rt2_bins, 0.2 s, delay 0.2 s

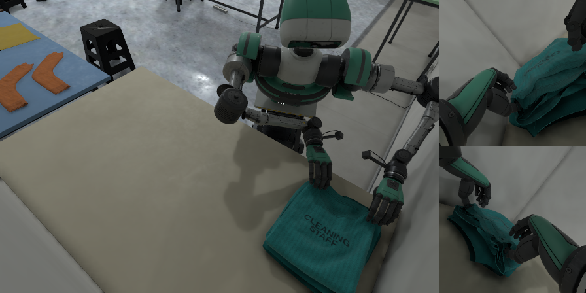R 484 142 76, 66 12 -74, 72 15 68, 30, tips 15 24 124, 21 69 125, 4 69 125, -12 70 121, -28 72 109. L 568 298 75, 59 -19 -79, -73 30 -61, 30, tips 15 -24 124, 21 -69 125, 4 -69 125, -13 -70 121, -27 -72 109. Base. Camera 1077 -118 852, -65 -11 -75, -22 97 5

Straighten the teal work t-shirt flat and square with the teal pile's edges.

0 128 128 128 129 128 130 185 128 131 128 128 126 128 128 127 128 128 125 128 128 125 128 128 128 128 126 128 130 186 128 126 128 128 130 128 128 129 128 128 131 128 128 130 128 128 128 128
